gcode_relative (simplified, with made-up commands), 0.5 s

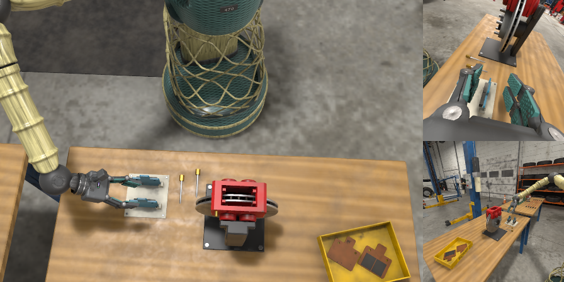R 729 -432 158, 22 79 -57, 96 -27 1, 54. Base. Camera 1100 -261 1435, -35 8 -93, 22 97 -1

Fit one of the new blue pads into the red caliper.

G91 G1 X2.1 Y6.9 Z-13.7 A-0.4 B0.1 C-0.5 S26.1
